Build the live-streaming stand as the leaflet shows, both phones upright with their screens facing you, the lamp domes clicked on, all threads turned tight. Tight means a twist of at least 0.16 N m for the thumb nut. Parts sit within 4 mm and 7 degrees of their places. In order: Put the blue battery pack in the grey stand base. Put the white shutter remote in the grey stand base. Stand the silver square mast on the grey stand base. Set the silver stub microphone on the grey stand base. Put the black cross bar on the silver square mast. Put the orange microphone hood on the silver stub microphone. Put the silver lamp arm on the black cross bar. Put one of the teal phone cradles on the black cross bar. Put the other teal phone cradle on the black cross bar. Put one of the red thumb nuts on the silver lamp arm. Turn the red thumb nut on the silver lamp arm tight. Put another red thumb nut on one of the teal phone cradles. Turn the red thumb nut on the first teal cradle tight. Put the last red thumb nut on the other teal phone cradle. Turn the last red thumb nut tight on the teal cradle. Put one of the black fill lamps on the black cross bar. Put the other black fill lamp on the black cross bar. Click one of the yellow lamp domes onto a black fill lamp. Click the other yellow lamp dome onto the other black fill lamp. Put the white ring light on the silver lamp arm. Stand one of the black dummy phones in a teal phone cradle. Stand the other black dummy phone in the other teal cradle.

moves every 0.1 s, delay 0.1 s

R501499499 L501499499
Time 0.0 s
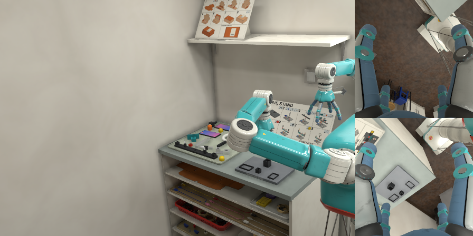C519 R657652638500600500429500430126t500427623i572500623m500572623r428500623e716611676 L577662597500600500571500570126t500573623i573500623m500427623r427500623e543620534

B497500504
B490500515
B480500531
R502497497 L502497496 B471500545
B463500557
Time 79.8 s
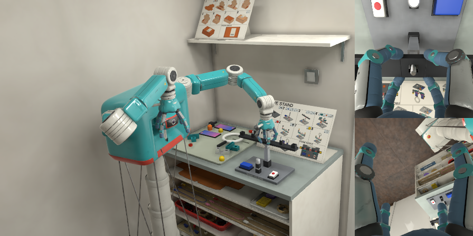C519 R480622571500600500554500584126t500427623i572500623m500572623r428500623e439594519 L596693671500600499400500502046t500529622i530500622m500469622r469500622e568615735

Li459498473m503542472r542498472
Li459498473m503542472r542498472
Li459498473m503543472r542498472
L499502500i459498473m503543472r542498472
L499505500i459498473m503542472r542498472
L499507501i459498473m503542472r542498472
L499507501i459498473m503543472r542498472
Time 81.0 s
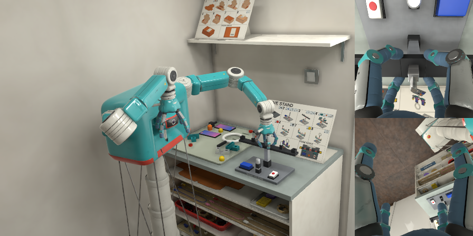C519 R480622571500600500554500584126t500427623i572500623m500572623r428500623e439594519 L596700671500600499400500502046t500529622i530500622m500469622r469500622e569618733

L499499501i459498473m503543472r542498472
Li459498473m503543472r542498472
Li458498473m503542472r542498472
L499499500t500477490i466498483m502535482r534498482
Lt500492497i487499496m501513496r513499496
L499498500t500501500i501500500m500499500r499500500
Lt500502500i502500500m500498500r498500500
L500497501t500502500i503500500m500497500r497500500
L499494501t500503500i503500500m500497500r497500500
L499490500t500509500i509500500m500492500r492500500
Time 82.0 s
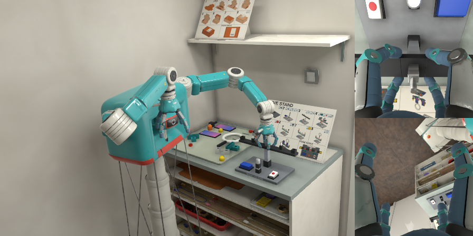C519 R480622571500600500554500584126t500427623i572500623m500572623r428500623e439594519 L596700671500600499400500502053t500532622i533500622m500466623r466500623e569619733

L499488500t500510500i509500500m500492500r491500500
L499488501t500506500i506500500m500495500r495500500
L500492501
Lt500500501i500500501
Li500500501
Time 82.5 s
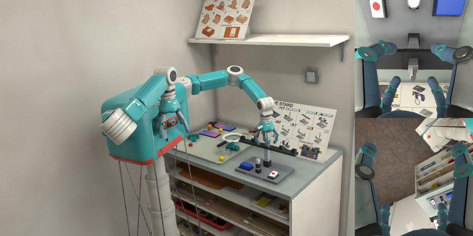C519 R480622571500600500554500584126t500427623i572500623m500572623r428500623e439594519 L596695671500600499400500502069t500541622i541500622m500459623r458500623e568616734

hold
L499497501t500496500i496500500m500504500r504500500
L499486503497498497500t500489500i489500500m500511501r512500501
L499474508495496493500t500497500i498500500m500502501r503500501
L497469524493491488500t500490498i485500497m500514497r514500497
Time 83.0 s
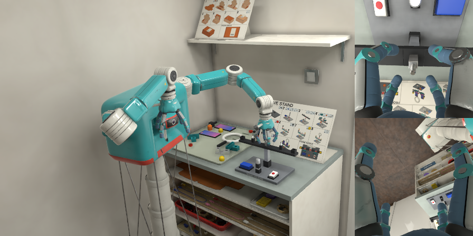C519 R481623571499600500554500584126t500427623i572500623m500572623r428500623e439594519 L596691672504600497400504500057t500535623i536500623m500464623r464500623e568615736

L494471540492487484500t500496500i496500500m500504500r503500500
L490481552493486485500t500490498i487500497m500513497r513500497
L488492558495486487500t500480492i474500488m500527488r527500488
L487500560497488490500t500501501i502500501m500499501r499500501
L486504561498490492500
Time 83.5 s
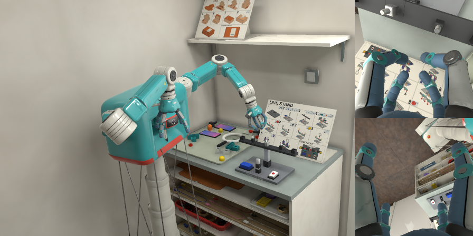C519 R480622571499600500554500584126t500427623i572500623m500572623r428500623e439594519 L592682696531595490407527475020t500519619i515500617m500485617r484500617e551603760

L485507562499491494500
L483509562499492495500
L481511562499493496500e459481517
L481512561499494498500
L480512560499495499500m500499500
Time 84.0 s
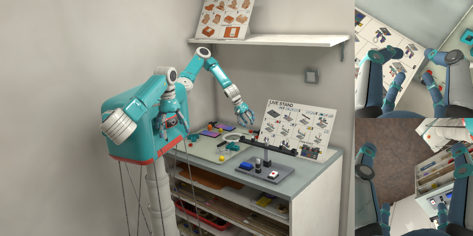C519 R480622571499600500554500584126t500427623i572500623m500572623r428500623e439594519 L583687730541591493415535460045t500530624i530500623m500471623r470500623e527592774

L479513561500495500500
L479514559500495501500
L478515559500495502500
L477515558499495504500
L476515558499495505500
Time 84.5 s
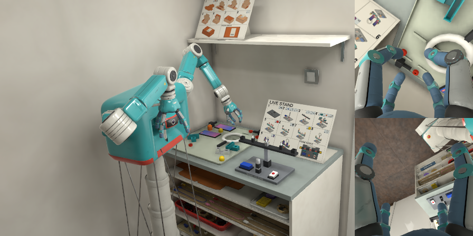C519 R480622571500600500554500584126t500427623i572500623m500572623r428500623e439594519 L571696762540591496419534452046t500530624i530500623m500470623r470500623e514585776

L476515557499495505500
L476515557499495506500
L475514556500495507500
L474515555500495508500
L473515554499494509500
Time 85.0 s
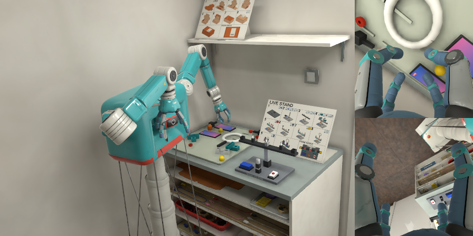C519 R480622571500600500554500584126t500427623i572500623m500572623r428500623e439594519 L557705793530595498421523444046t500530624i530500623m500470623r470500623e521585774

L472515553499494510500
L472516552499493511500
L473516549500493511500
L475516543501493511500
L479516536501493510500
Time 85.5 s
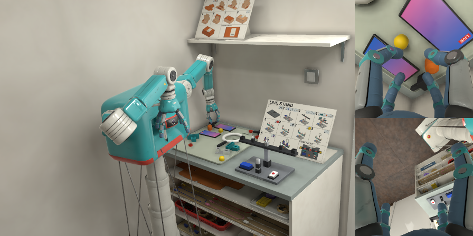C519 R480622571500600500554500584126t500427623i572500623m500572623r428500623e439594519 L541714821510599498425506434046t500530624i530500623m500470623r470500623e530602776

L485516525500495508500
L490516514500497505500
L496510506
hold
hold
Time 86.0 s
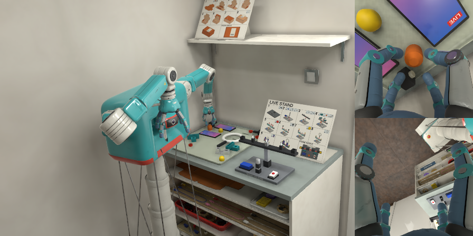C519 R480622571500600500554500584126t500427623i572500623m500572623r428500623e439594519 L535722830500600498430499429046t500530624i530500623m500470623r470500623e532618778

hold
L500501500
L500504500
L500511500
L500516500
L499514500e502516498
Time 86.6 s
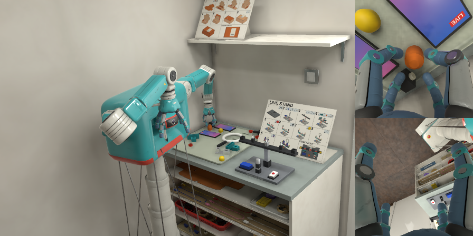C519 R480622571500600500554500584126t500427623i572500623m500572623r428500623e439594519 L535724830500600498430499429046t500530624i530500623m500470623r470500623e532621778

L500507500
L500502500
hold
hold
hold
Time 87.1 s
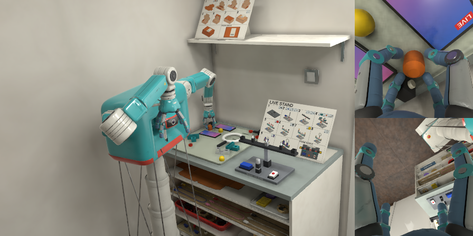C519 R480622571500600500554500584126t500427623i572500623m500572623r428500623e439594519 L534729830500600498430499429046t500530624i530500623m500470623r470500623e532625778

Lt500494500i495500500m500505500r505500500
hold
L500499500t500494500i495500500m500505500r505500500
Lt500494500i495500500m500506500r505500500
Lt500494500i495500500m500506500r505500500
Lt500494500i495500500m500506500r505500500
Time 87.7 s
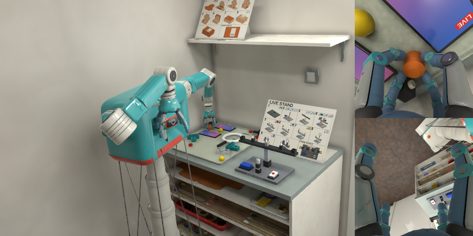C519 R480622571500600500554500584126t500427623i572500623m500572623r428500623e439594519 L534729830500600498430499429033t500522624i525500623m500476623r476500623e532625778

Lt500499499i495500500m500501499r505500500
Lt500495497i495500498m500507497r505500498
Lt500489495i488500494m500515493r512500494
Lt500484493i481500490m500521490r519500490
L500497500t500485493i481500490m500522490r520500490
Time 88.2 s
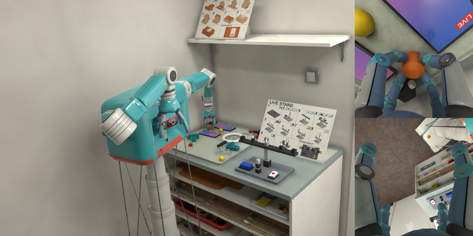C519 R480622571500600500554500584126t500427623i572500623m500572623r428500623e439594519 L535729830500600498430499429028t500520623i521500623m500478623r479500623e532625778

L500494500i482500491m500521490
L500489500
L499483501r519500491
L500483500504499499500
L502488497511496497500
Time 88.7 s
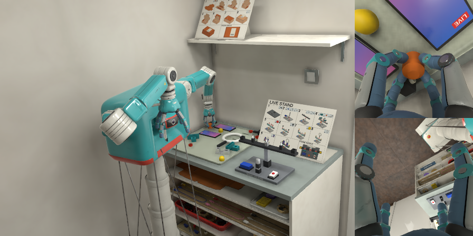C519 R480622571500600500554500584126t500427623i572500623m500572623r428500623e439594519 L535725830500600498430499429027t500519623i520500622m500479623r480500623e532621778

L505490490516493496500
L508487482518490495500
L508487481515491495500
L504491487509495497500
L501495493504497499500
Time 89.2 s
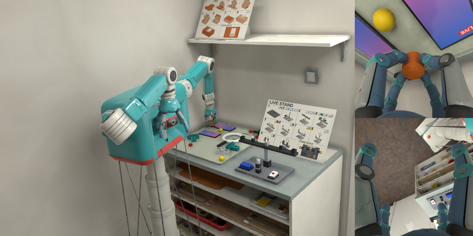C519 R480622571500600500554500584126t500427623i572500623m500572623r428500623e439594519 L538718824506597525440523423027t500519623i520500622m500479623r480500623e531603776

L502496494502497500500
L503495494502497500500
L502495493503497499500e494494502
L501495490504496498500
L505493481505494497500
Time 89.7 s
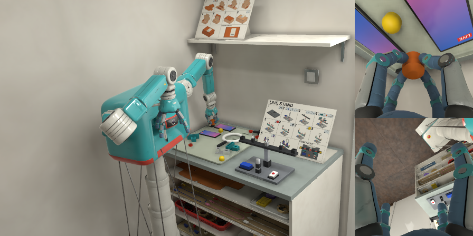C519 R480622571500600500554500584126t500427623i572500623m500572623r428500623e439594519 L539716821505595531444529422027t500519623i520500622m500479623r480500623e530598776

L509488470507490495500e487484501
L512482460508486494500e488482499
L515478453508484494500
L517478449506484494500
L516478447505483494500
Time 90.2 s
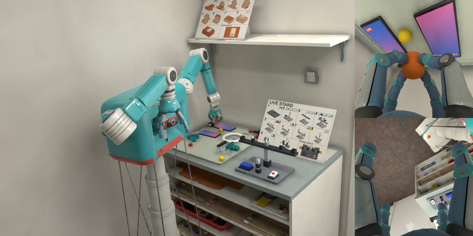C519 R480623571500600500554500584126t500427623i572500623m500572623r428500623e439594519 L545708804505590544464543417027t500519623i520500622m500479623r480500623e522590776

L514478446503482494500
L514479446502482493500
L514480445501482493500
L513481444499482494500
L513482443498482494500
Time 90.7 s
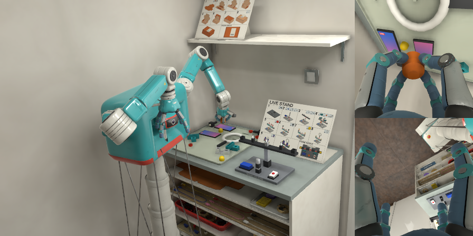C519 R480622571500600500554500584126t500427623i572500623m500572623r428500623e439594519 L554697774500587550498550413027t500519623i520500622m500479623r480500623e523590775

L512483443498482494500
L511483443497482494500
L511485442496482494500
L510486442495482494500
L510488442494482494500
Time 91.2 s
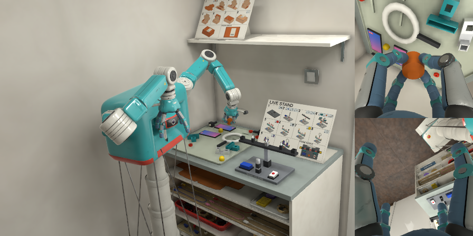C519 R480622571500600500554500584126t500427623i572500623m500572623r428500623e439594519 L561688743493589544532544416027t500519623i520500622m500479623r480500623e536597771

L509489442494482494500
L509491442494481494500e531510473
L509493441493481495500e530507469
L509496441492482495500e527509470
L508499441492482495500e525511469
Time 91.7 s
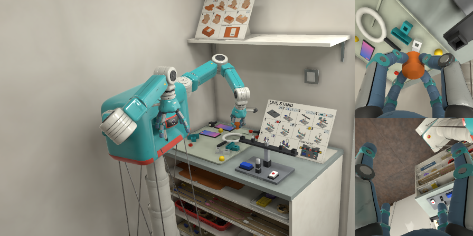C519 R480622571500600500554500584126t500427623i572500623m500572623r428500623e439594519 L566682711489594531564530429027t500519623i520500622m500479623r480500623e553603758

L508503441492482495500
L509506441492482494500
L510512443491482494500
L512518445491482494500
L514522451491484494500
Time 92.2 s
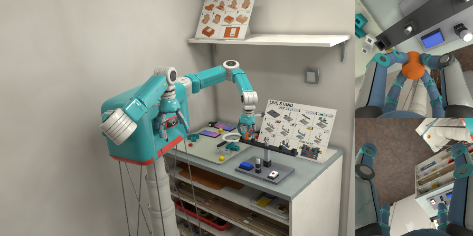C519 R480622571500600500554500584126t500427623i572500623m500572623r428500623e439594519 L572685678491599513586514451027t500519623i520500622m500479623r480500623e566610739

L515525459492486494500
L514525470494489495500
L512522481496493496500
L508513490497496497500
L503505497m499520491r519499490
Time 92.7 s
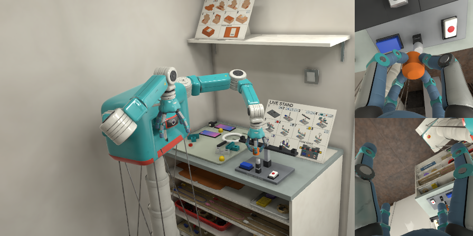C519 R480622571500600500554500584126t500427623i572500623m500572623r428500623e439594519 L580699657499600500596501472027t500519623i520500622m500479623r480500623e571621725

hold
hold
hold
hold
L499502501499500500500
L499505501498500500500
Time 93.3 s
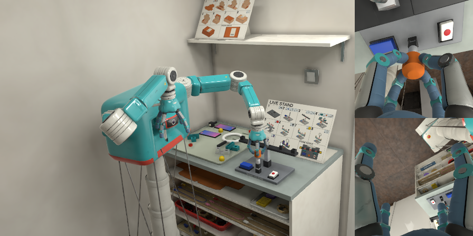C519 R480622571500600500554500584126t500427623i572500623m500572623r428500623e439594519 L581700656500600499596500474027t500519623i520500622m500479623r480500623e571622725

L499506501
L500505501
L499506500
L499506500
L499506500
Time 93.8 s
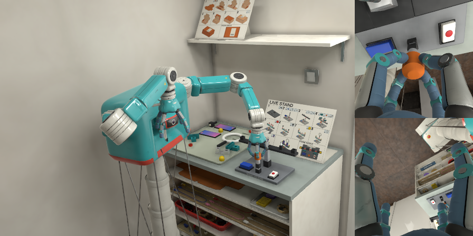C519 R480622571500600500554500584126t500427623i572500623m500572623r428500623e439594519 L581704656500600497596500474027t500519623i520500622m500479623r480500623e571624725

L500507501
L500508501
L499508500
L499506500
L499504501e500501499
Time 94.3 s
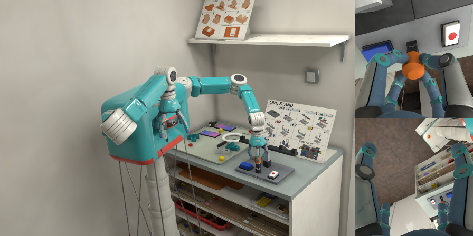C519 R480622571500600500554500584126t500427623i572500623m500572623r428500623e439594519 L581709656500600497596500474027t500519623i520500622m500479623r480500623e571627724

Le500499500
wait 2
L500499500t500493497i491500497m499511496r510500496
L500498500t500501500i499500500m500501500r501500500
Lt500502500i501500500m500499500r499500500
L499497500t500502500i502500500m500497500r498500500
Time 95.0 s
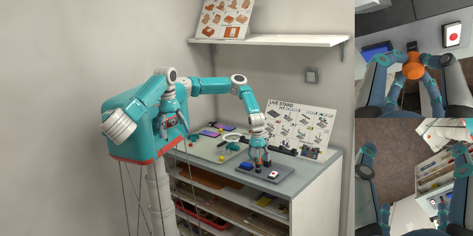C519 R480622571500600500554500584126t500427623i572500623m500572623r428500623e439594519 L581710657500600497596500474028t500520623i521500623m500478623r479500623e571627724

L499492500t500503500i503500500m500497500r497500500
L498485502499501500500t500509500i508500500m500492500r492500500
L489474508499505501500t500516500i516500500m500485500r484500500
L479466517499510502500t500516500i516500500m500485500r485500500
L470464527499514503500r489500500
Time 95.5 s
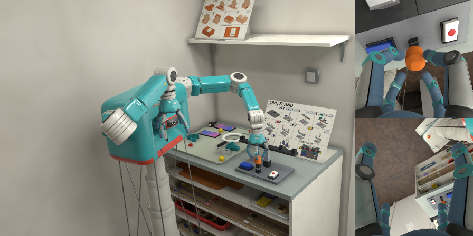C519 R481623571499600500554500584126t500427623i572500623m500572623r428500623e439594519 L579704658499600496596500471047t500530624i529500623m500470624r470500623e570623727

L465467536498517504500
L465472544498519504500
L469478550498520504500
L475486554498520503500
L480495557498520502500
